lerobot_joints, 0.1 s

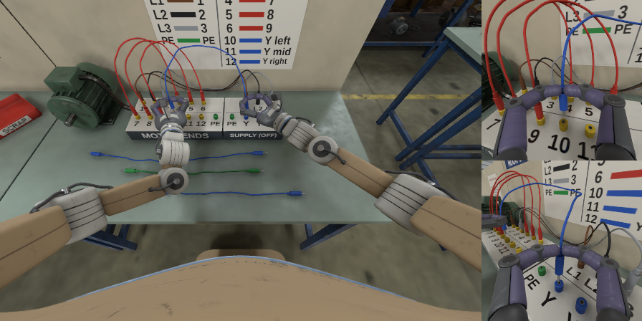R joints 40 14 -56 66 2 6 130, 609 -17 137, 74 67 -3, 67 -74 -1, 2, tips 0 -11 130, 0 8 131. L joints 37 14 -75 71 69 -35 120, 607 237 138, 96 26 -3, 26 -96 1, 2, tips 0 11 130, 0 -8 131. Torso joints 506. Base. Head 0 57. Camera 91 0 562, 54 0 -84, 0 -100 0
{"right_j1.pos": 39.8, "right_j2.pos": 14.1, "right_j3.pos": -56.4, "right_j4.pos": 65.7, "right_j5.pos": 2.5, "right_j6.pos": 6.4, "right_j7.pos": 129.8, "right_grip.pos": 1, "right_thumb_x.pos": 0.0, "right_thumb_y.pos": -10.7, "right_thumb_z.pos": 130.4, "right_index_x.pos": 0.0, "right_index_y.pos": 7.5, "right_index_z.pos": 131.2, "left_j1.pos": 37.4, "left_j2.pos": 13.9, "left_j3.pos": -75.2, "left_j4.pos": 70.8, "left_j5.pos": 69.3, "left_j6.pos": -34.9, "left_j7.pos": 120.0, "left_grip.pos": 1, "left_thumb_x.pos": 0.0, "left_thumb_y.pos": 10.6, "left_thumb_z.pos": 130.2, "left_index_x.pos": 0.0, "left_index_y.pos": -7.5, "left_index_z.pos": 131.2, "t1.pos": 506.4, "forward.pos": 0.0, "left.pos": 0.0, "turn_left.pos": 0.0, "pan.pos": 0.0, "tilt.pos": 57.2}

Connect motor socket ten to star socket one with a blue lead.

{"right_j1.pos": 40.3, "right_j2.pos": 13.6, "right_j3.pos": -56.9, "right_j4.pos": 64.7, "right_j5.pos": 2.8, "right_j6.pos": 6.6, "right_j7.pos": 128.7, "right_grip.pos": 0, "right_thumb_x.pos": 0.0, "right_thumb_y.pos": -3.1, "right_thumb_z.pos": 125.7, "right_index_x.pos": 0.0, "right_index_y.pos": -3.8, "right_index_z.pos": 123.6, "left_j1.pos": 37.2, "left_j2.pos": 13.8, "left_j3.pos": -75.2, "left_j4.pos": 70.5, "left_j5.pos": 69.3, "left_j6.pos": -34.7, "left_j7.pos": 120.2, "left_grip.pos": 0, "left_thumb_x.pos": 0.0, "left_thumb_y.pos": 3.5, "left_thumb_z.pos": 126.0, "left_index_x.pos": 0.0, "left_index_y.pos": 3.9, "left_index_z.pos": 123.8, "t1.pos": 506.4, "forward.pos": 0.1, "left.pos": -0.2, "turn_left.pos": 0.0, "pan.pos": 0.0, "tilt.pos": 57.2}
